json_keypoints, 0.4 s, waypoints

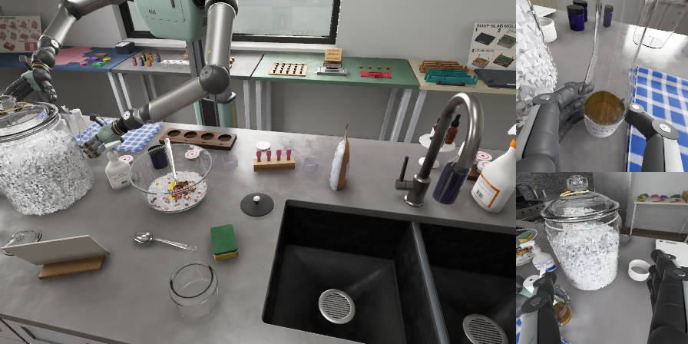R 598 -264 1153, 74 60 -31, 63 -77 2, 126, tips 0 -76 145, 23 74 146, 0 74 147, -23 74 147. L 539 -139 957, 43 -77 -47, -87 -50 2, 42, tips 0 32 145, 23 -21 146, 0 -27 146, -23 -30 145. Base. Camera 1113 936 1597, -69 -38 -62, -47 88 -3
{"right": {"points": [509.6, -335.5, 1190.0, 552.1, -207.3, 1151.5, 644.7, -320.2, 1154.6], "thumb": [0.0, -75.6, 144.9], "index": [23.0, 74.0, 146.5], "middle": [0.0, 74.1, 146.8], "ring": [-23.0, 74.1, 146.7]}, "left": {"points": [487.1, -46.3, 1013.2, 512.5, -154.2, 957.9, 566.1, -123.2, 956.6], "thumb": [0.0, 32.3, 144.6], "index": [23.0, -20.8, 146.0], "middle": [0.0, -27.3, 145.8], "ring": [-23.0, -29.9, 145.3]}, "base": [0.0, 0.0, 0.000]}

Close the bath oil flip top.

{"right": {"points": [521.2, -313.3, 1179.4, 563.6, -185.1, 1140.8, 656.2, -298.0, 1143.9], "thumb": [0.0, -76.5, 145.1], "index": [23.0, 73.7, 146.6], "middle": [0.0, 73.6, 146.7], "ring": [-23.0, 73.7, 146.9]}, "left": {"points": [486.7, -45.4, 1011.0, 518.4, -149.6, 955.4, 559.0, -126.2, 954.3], "thumb": [0.0, 2.1, 133.8], "index": [23.0, -10.9, 143.0], "middle": [0.0, -9.4, 140.2], "ring": [-23.0, -12.6, 140.6]}, "base": [0.2, -0.1, 0.000]}
